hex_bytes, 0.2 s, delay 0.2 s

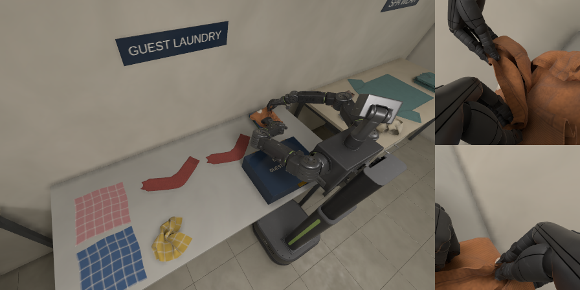R 441 972 1164, -20 98 6, -92 -21 32, 0, tips 13 36 105, 19 44 106, 3 42 106, -11 38 103, -23 40 92. L 425 1048 1091, -13 90 41, 26 43 -87, 8, tips 13 -28 105, 18 -46 106, 4 -52 105, -10 -49 103, -24 -56 92. Base. Camera 1116, 4 77 64, 100 -5 0

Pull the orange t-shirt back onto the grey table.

800800800800800800FFF8008008008008008008008008008008008008008008008027F7809800800800FFF7FD7D67F88008008008008247F580081780B80C82E800800800800
